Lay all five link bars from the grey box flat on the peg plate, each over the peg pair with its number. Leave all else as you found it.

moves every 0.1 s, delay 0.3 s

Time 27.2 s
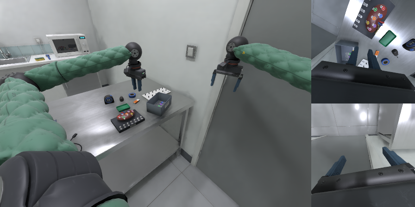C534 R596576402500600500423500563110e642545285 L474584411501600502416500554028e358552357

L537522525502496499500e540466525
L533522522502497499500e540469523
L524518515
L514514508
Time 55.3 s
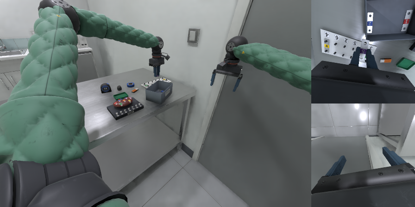C534 R596576402500600500422500563110e641545285 L501582464500600499428499431019e414494376

L496527513501502500500
L499517503
L500505499
L500499498501500500500
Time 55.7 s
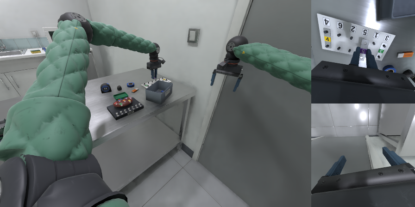C534 R596576401500600500423500563110e641545285 L497592479500600499424499435019e420503383

hold
hold
L500500499500501500500
L500502498
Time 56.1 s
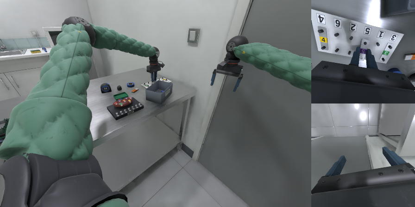C534 R596576401500600500423500563110e642545285 L496599481500600500423500437019e421505384

L500503498
L500504498
L500504499
L500505499
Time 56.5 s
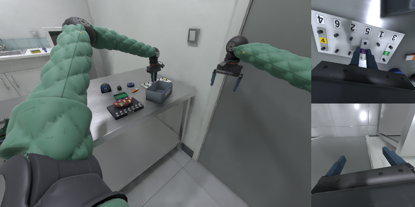C534 R596576401500600500423500563110e641545285 L496600481500600500422500437019e421506384

L500503498
L500502498
hold
hold
